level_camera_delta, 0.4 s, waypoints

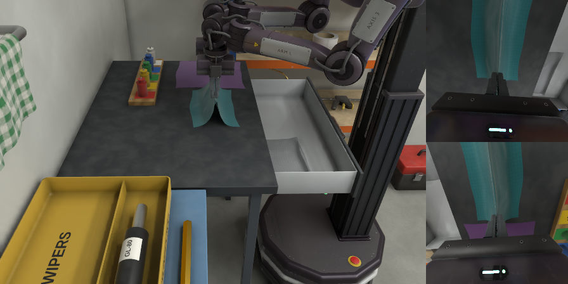R 5 532 1148, 0 100 0, -100 0 -4, 2. L 12 532 998, -1 100 0, 100 1 3, 2. Base. Camera 1422, 1 58 81, 100 -1 0

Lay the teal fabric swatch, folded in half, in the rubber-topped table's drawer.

R539450518500500500498 L538449517500500500498 B500500500
